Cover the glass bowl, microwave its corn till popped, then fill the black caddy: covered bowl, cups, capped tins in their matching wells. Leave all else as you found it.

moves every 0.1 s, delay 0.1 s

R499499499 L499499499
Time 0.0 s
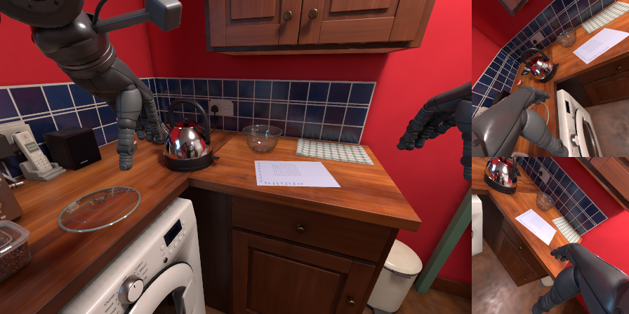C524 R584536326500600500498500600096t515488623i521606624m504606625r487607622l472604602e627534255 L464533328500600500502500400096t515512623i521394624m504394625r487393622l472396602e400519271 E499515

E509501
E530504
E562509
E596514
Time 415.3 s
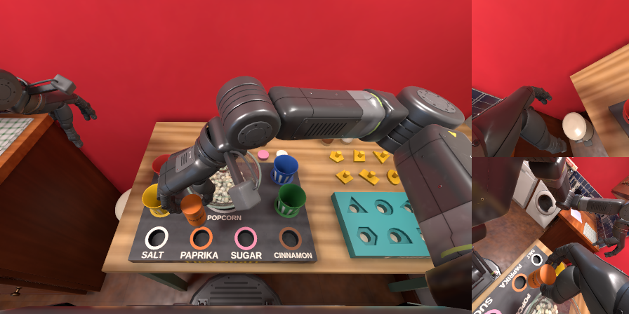C552 R480599291500600500401500483035t515521624i524571625m506570625r490542556l478542551e578564314 L403594345500600500517499401086t515503624i524402625m506403625r490460566l479461559e378589263 E500552

R500549497
R502538499500500500500
R501525499
R501512499
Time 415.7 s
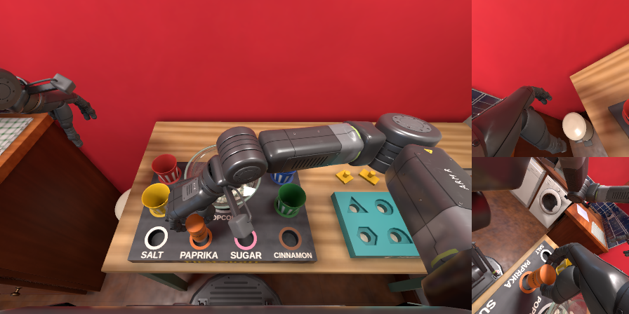C552 R479615290500600500402500482035t515521624i524571625m506570625r490542556l478542551e578575312 L403594345500600500517500401086t515503625i524402625m506403625r490460566l479461559e378589263 E500552

hold
R501500499
R501499499
hold
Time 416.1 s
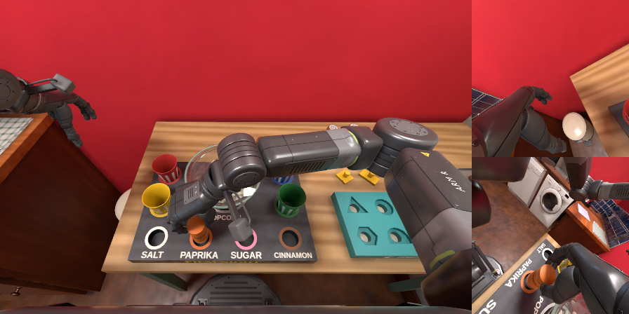C552 R479617290500600500402500482035t515521624i524571625m506570625r490542556l478542551e579575312 L403594345500600500517499401086t515503625i524402625m506403625r490460566l479461559e378589263 E500552

R501499499
R500506499
R499514499
R499517500
R500516500
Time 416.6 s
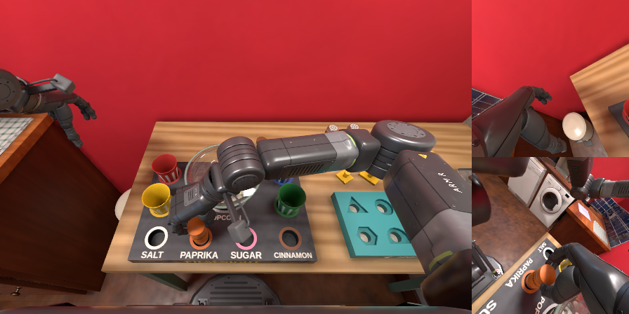C552 R479621290500600500402500482035t515521624i524571625m506570625r490542556l478542551e578578311 L403594345500600500517500401086t515503625i524402625m506403625r490460566l479461559e378589263 E500552

R501515499
R501513499
R501507499
R501502499
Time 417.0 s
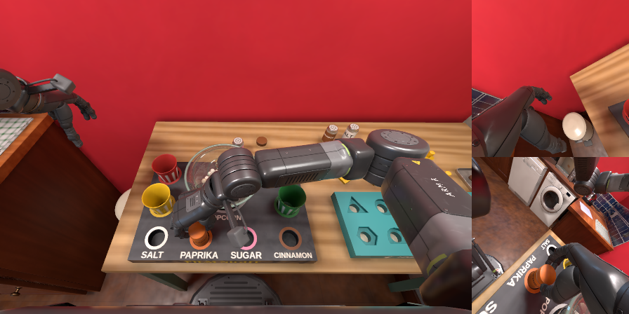C552 R478627290500600500402500482035t515521624i524571625m506570625r490542556l478542551e579582310 L403594345500600500517500401086t515503625i524402625m506403625r490460566l479461559e378589263 E500552

hold
hold
Rt501513498i499493499m500493498
Rt501500500i500500501m500499500
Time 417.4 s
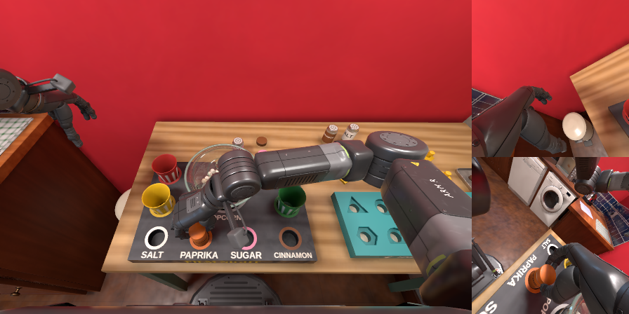C552 R478627290500600500402500482035t515521624i524571625m506570625r490542556l478542551e579582310 L403594345500600500517500401086t515503625i524402625m506403625r490460566l479461559e378589263 E500552

Rt500499500i500501500m500501500
Rt500499500i500502500m500502500
Rt500499500i500502500m500502500
Rt500498500i500503500m500503500
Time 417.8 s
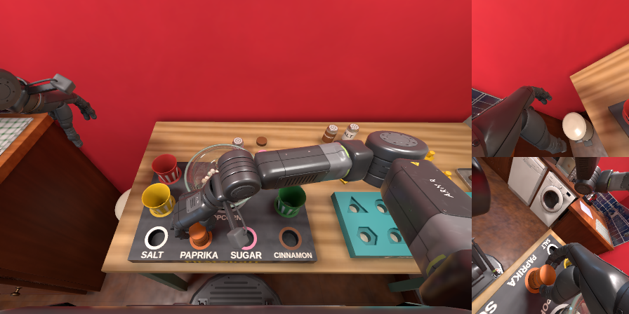C552 R478627290500600500402500482039t515519624i524573626m506572626r490542556l478542551e579582310 L403594345500600500517500401086t515503625i524402625m506403625r490460566l479461559e378589263 E500552

Rt500492500i500508500m500509500r500500503l500499503
Rt500488500i500513500m500514500r500499504
Rr501497505l501498506
Rr500499506l501499503
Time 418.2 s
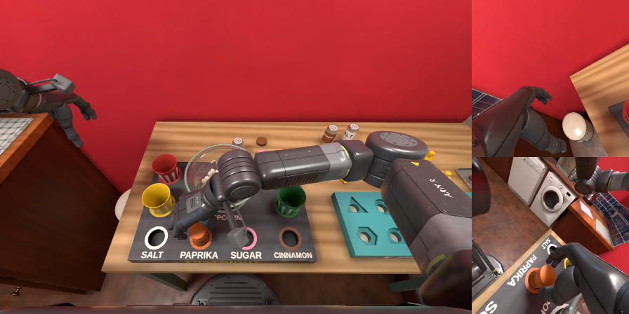C552 R478627290500600500402500482059t515510625i524584626m506583626r490541559l478541553e579582310 L403594345500600500517500401086t515503625i524402625m506403625r490460566l479461559e378589263 E500552

Rl500500503
Rr500501503l500500502
Rr500500502
Rr500500502
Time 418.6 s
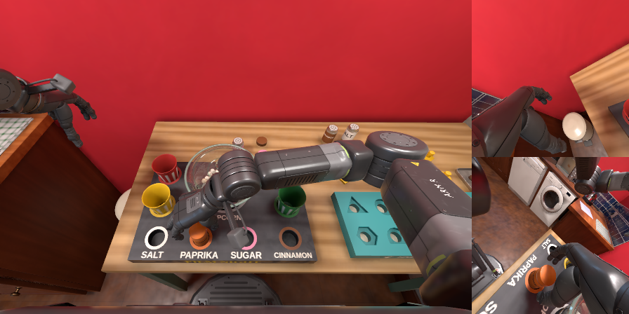C552 R478627290500600500402500482066t515506624i524587626m506587626r490540565l478540558e579582310 L403594345500600500517500401086t515503625i524402625m506403625r490460566l479461559e378589263 E500552

R501493499l500500501
R501481499
R502466500
R504453503500501500500
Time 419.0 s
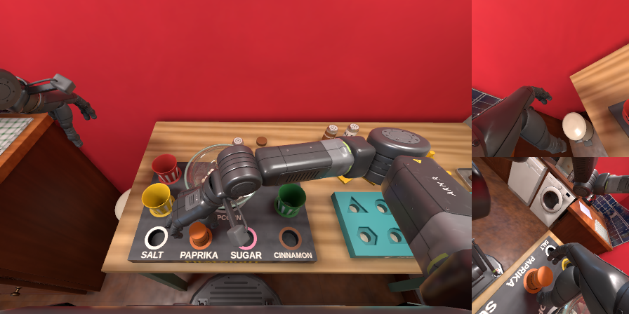C552 R478620290500600500402500482066t515506624i524587626m506587626r490541566l478540559e578578311 L403594345500600500517500401086t515503625i524402625m506403625r490460566l479461559e378589263 E500552

R511451510500505500500l501499501e508468506
R520455521500509500500e520470501
R529468531500512500500e531479494
R535483537500515500500e536488488
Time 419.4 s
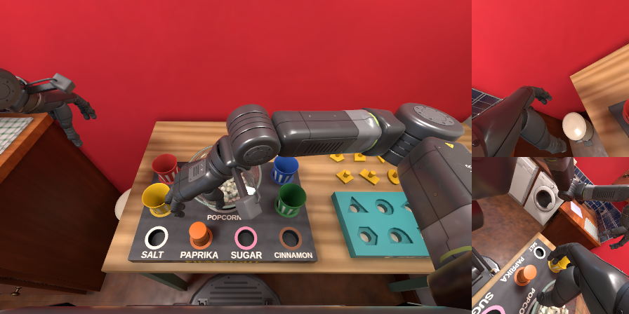C552 R486602299500600500400500494066t515506624i524587626m506587626r490540566l479539559e587566311 L403594345501600500517500401086t515503625i524402625m506403625r490460566l479461559e378589263 E500552

R538494541500517500500
R539498543500517500500
R539499543500517500500
R539499542500517500500
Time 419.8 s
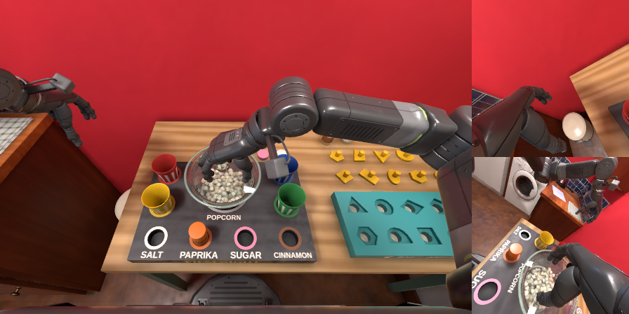C552 R503600319500600500402500521066t515506624i524587626m506587626r490540566l479539559e602565304 L402594345500600500517500401086t515503625i524402625m506403625r490460566l479461559e378589263 E500552

R539499542500517500500
R539499543500517500500
R538500542501516499500
R540500543501517499500e516495487
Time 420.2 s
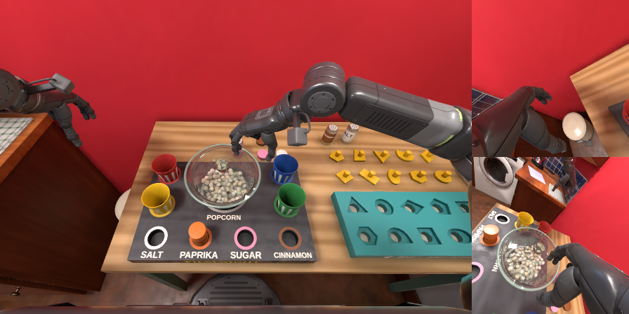C552 R517601335500600500409500541066t515506624i524587626m506587626r490540566l479539559e611564297 L402594345500600500517500401086t515503625i524402625m506403625r490460566l479461559e378589263 E500552

R539499542500517500500e512494490
R539499542500517500500
R539502542500517500500
R538505541501517500500
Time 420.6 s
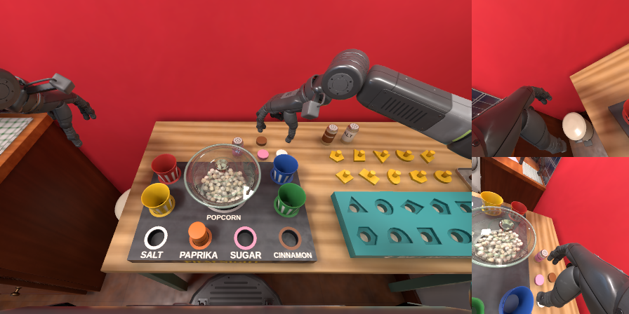C552 R533601353500600499422500562066t515506624i524587626m506587626r490540566l479539559e615563293 L402594345500600500517500401086t515503625i524402625m506403625r490460566l479461559e378589263 E500552

R534516537501515500500
R528530530501512499500
R519544519500508499500
R510552509501505500500e498519497
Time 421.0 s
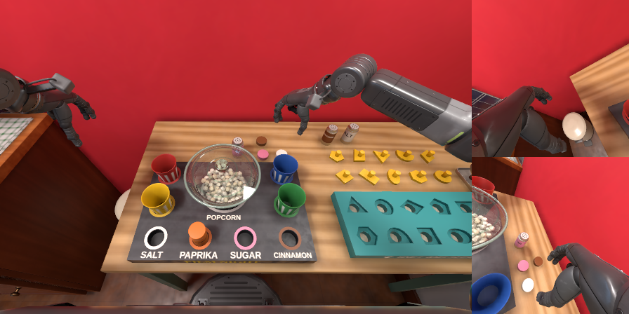C552 R545612366500600499434501575066t515506624i524587626m506587626r490540566l479539559e615568292 L402594345500600500517500401086t515503625i524402625m506403625r490460566l479461559e377589263 E500552

R504556502501502500500e497520497
R501553499e495519499
R500546498e494518500
R500533499e495515499
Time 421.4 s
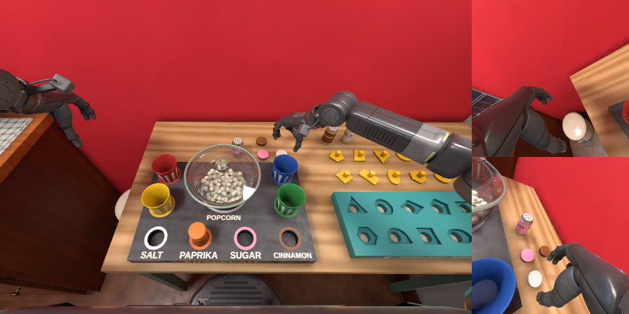C552 R546635367500600499436501576066t515506624i524587626m506587626r490540566l479539559e614576292 L402594345500600500517500401086t515503625i524402625m506403625r490460566l479461559e377589263 E500552

R500519499
hold
hold
hold
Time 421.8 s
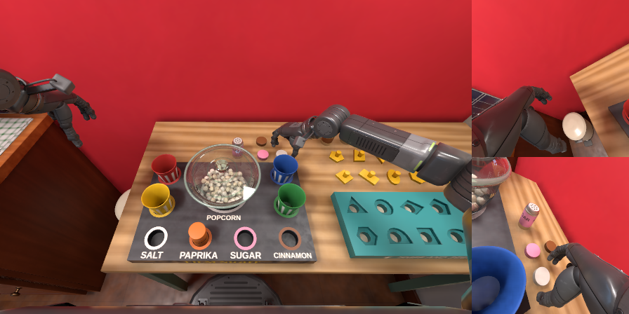C552 R545640367500600500436500576066t515506624i524587626m506587626r490540566l479539559e613578291 L402594345500600500517500401086t515503625i524402625m506403625r490460566l479461559e378589263 E500552

hold
R501507499t500505500i500497500m500495500
R501515499
R501517499t500505500i500497500m500495500
R501513499t500504500i500496500m500495500
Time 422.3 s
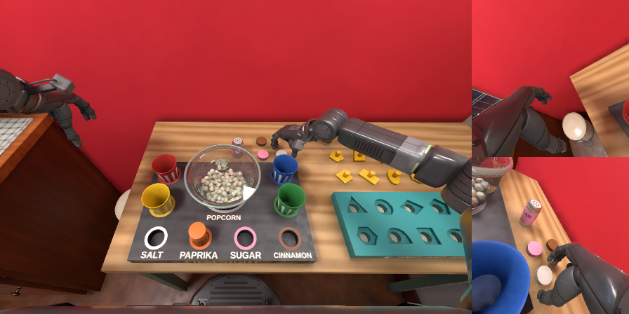C552 R546645367500600500436500576058t515510624i524585626m506582626r490540566l479539559e612581291 L402594345500600500517499401086t515503625i524402625m506403625r490460566l479461559e378589263 E500552

R501507499t500504500i500496500m500494500
Rt500504500i500496500m500494500
Rt500504500i500495500m500494500
Rt500504500i500495500m500494500
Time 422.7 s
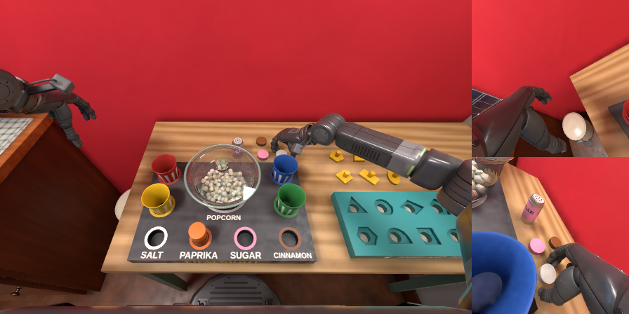C552 R546647367500600500436500576048t515515624i524580626m506575626r490540566l479539559e611581291 L402594345500600500517500401086t515503625i524402625m506403625r490460566l479461559e378589263 E500552

Rt500504500i500494500m500494500
Rt500504500i500494500m500494500
Rt500504500i500494500m500494500
Rt500499500i500493500m500499500
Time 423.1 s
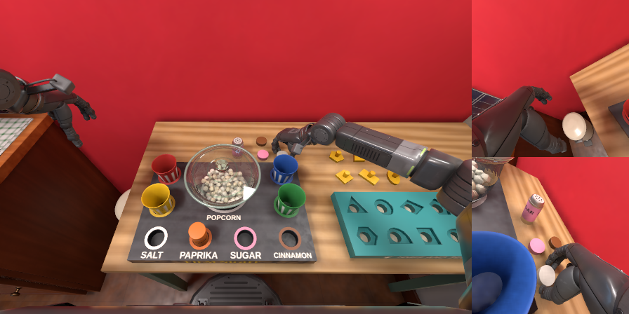C552 R546647367500600500436500576039t515518625i524572626m506570626r490540566l479539559e611581291 L402594345500600500517500401086t515503625i524402625m506403625r490460566l479461559e378589263 E500552

R500497499i500493500m500500499
R500489499t500502500i500498500m500497499
R502478500t501511499i499497499m500494499r500500499l500500499
R509466502500502500500t501517497i499496498m500492498r500500497l500500497
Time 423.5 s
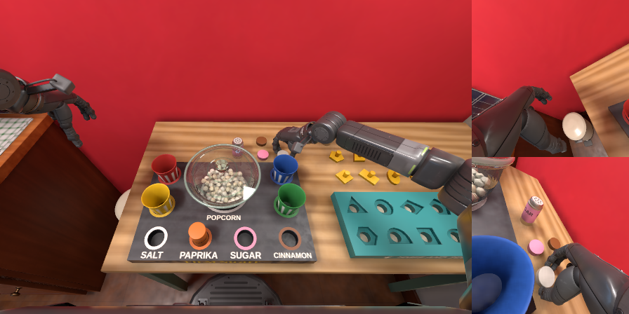C552 R546643367500600500436500577037t515516625i524569626m506568626r490540566l479539559e612580291 L402594345500600500517499401086t515503625i524402625m506403625r490460566l479461559e378589263 E500552

R517460504500504500500t501514498m500494498l501500497
R530466507500508500500t501514497i499494498m500493497r500500497
R541476510500511500500r500500497l501501498
R548484513500513500500i499493499l501501498e514487489
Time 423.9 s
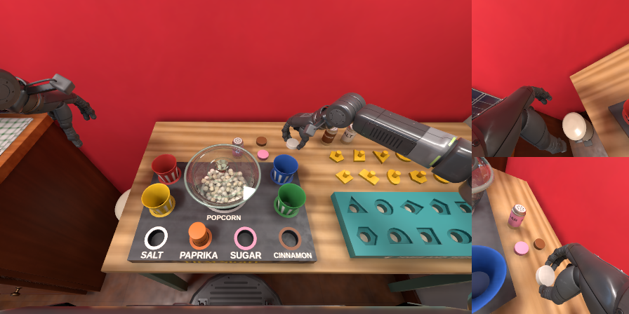C552 R557630370500600500444500583036t516518624i524569625m507568625r490540563l479539556e618574288 L402594345500600500517500401086t515503625i524402625m506403625r490460566l479461559e378589263 E500552

R550487514500513500500t500515498r500500497l500500498
R550488514500513500500r500500497l500500498
R549488513500512500500m499493498l500500498
R549488513500512500500t501516497i499493498r500501497l500501498
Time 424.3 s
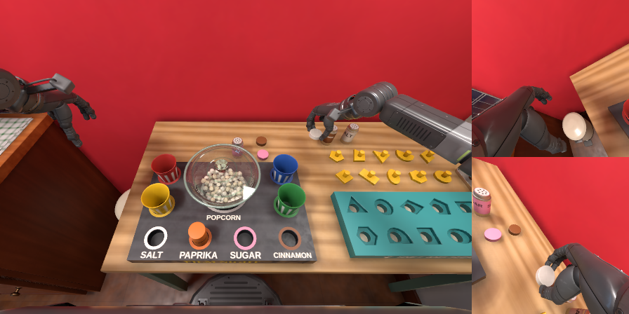C552 R577625376500600500460500592035t515518625i524569626m506568625r490540559l479540553e622570284 L402594345500600500517499401086t515503625i524402625m506403625r490460566l479461559e377589263 E500552

R549487513500513500500m499492497l500501498
R549487512500513500500m500492497r500501498
R548487513501513499500t501516497i499492498r500501498l500501499
R546488512501512499500e501492501
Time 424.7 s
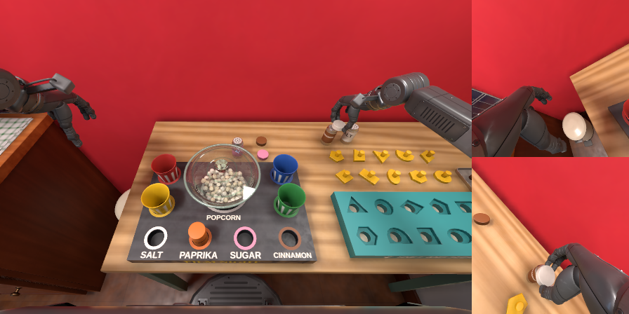C552 R598620382500600500478500598035t515518624i524569625m506568625r490541557l478541551e623568283 L402594345500600500517500401086t515503625i524402625m506403625r490460566l479461559e377589263 E500552

R541490511500511500500t501518496m500491497r499501499
R532492508500508500500r499502499
R521494505500506500500i499491498
R510496502
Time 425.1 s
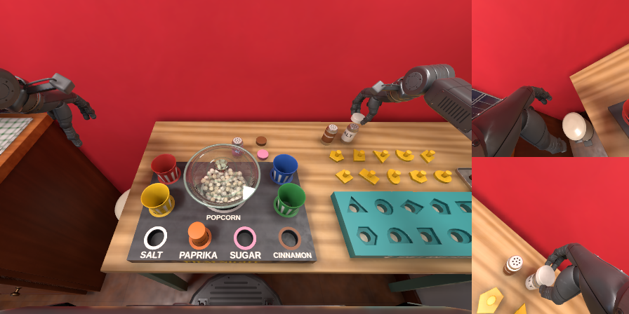C552 R612617386499600500490500600035t515519624i524569625m506568625r490543556l478542551e622566284 L402594345500600500517500401086t515503625i524402625m506403625r490460566l479461559e377589263 E500552

hold
R500498499
hold
R500500499
R500508501
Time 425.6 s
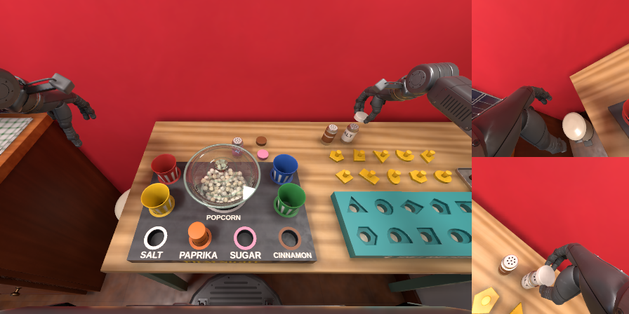C552 R613617386500600500491500600035t515519624i525569625m506568625r490543556l478542551e622566285 L402594345500600500517500401086t515503625i524402625m506403625r490460566l479461559e377589263 E500552

R500516502
R500518502
R500515501
R500512500
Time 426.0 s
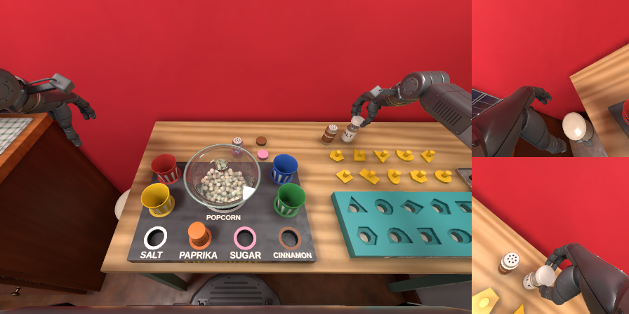C552 R613623387500600500491500600035t515519624i525569625m506568625r490543556l478542551e620569286 L402594345500600500517499401086t515503625i524402625m506403625r490460566l479461559e377589263 E500552

R500511498
R500511498
R500509499
R500506499
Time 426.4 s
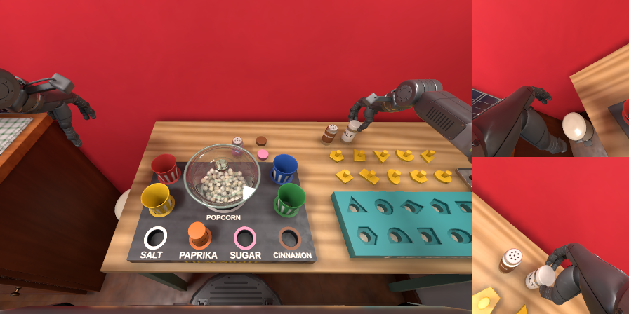C552 R613629387500600500491500600035t515519624i525569625m506568625r490543556l478542551e620571286 L402594345500600500517500401086t515503625i524402625m506403625r490460566l479461559e377589263 E500552

hold
hold
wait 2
Rt501509499i499496499m500495499
Rt499500500i500499500m500499500
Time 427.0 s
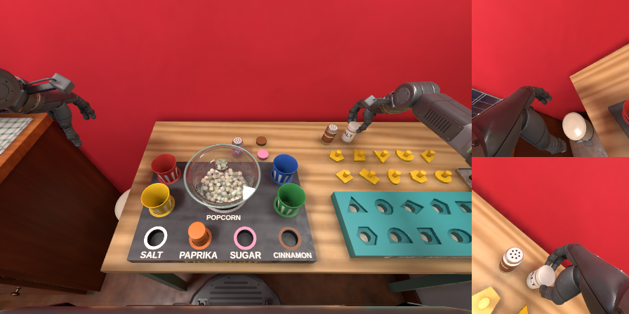C552 R613629387500600500491500600035t515518624i524569625m506568625r490543556l478542551e620571286 L402594345500600500517500401086t515503625i524402625m506403625r490460566l479461559e377589263 E500552

Rt500499500i500501500m500501500
Rt500499500i500502500m500502500
Rt500499500i500503500m500503500
Rt500498500i500503500m500503500
Rt500493500i500509500m500510500r500498504l500500502
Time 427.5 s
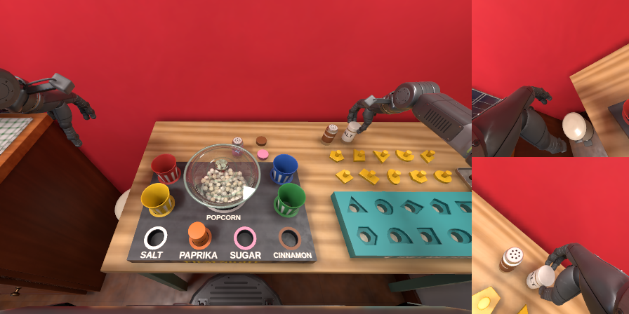C552 R613629387500600500491500600041t515516624i525573625m506571626r490543556l478542551e620571286 L402594345500600500517500401086t515503625i524402625m506403625r490460566l479461559e377589263 E500552

Rt500495500r500499503l500499503
Rt500499500i499506500r500498507l501497504
Rr500500504l501498505
Rm500501500r500500504l500500503
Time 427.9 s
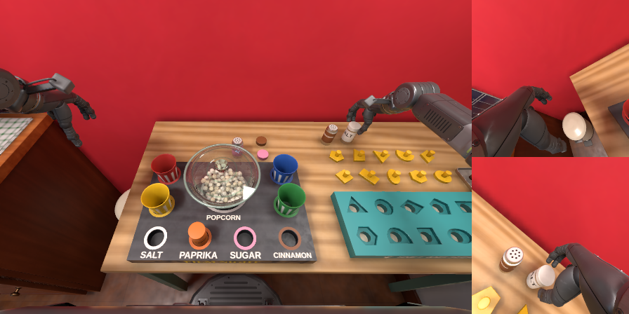C552 R613629387500600500491500600053t515512624i524580625m506580626r490541561l478540555e620571286 L402594345500600500517500401086t515503625i524402625m506403625r490460566l479461559e377589263 E500552

Rr500500502l500500503
R500495499r500500502
R500490499l501500502
R500486499r500500502
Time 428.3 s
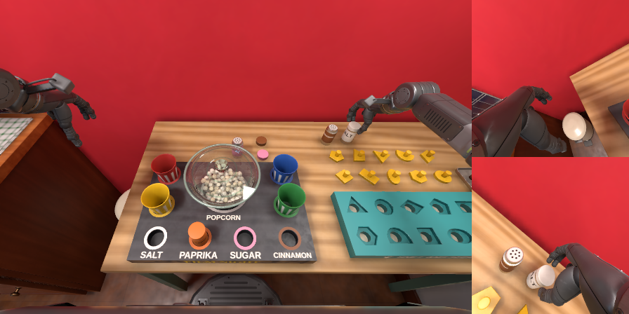C552 R613628387500600500491500600052t515513624i524580626m506580626r490541564l478539558e620571286 L402594345500600500517500401086t515503625i524402625m506403625r490460566l479461559e377589263 E500552

R500486499r500499501l501500501
R500490493
R500495484r500499501
R501498477e516493479
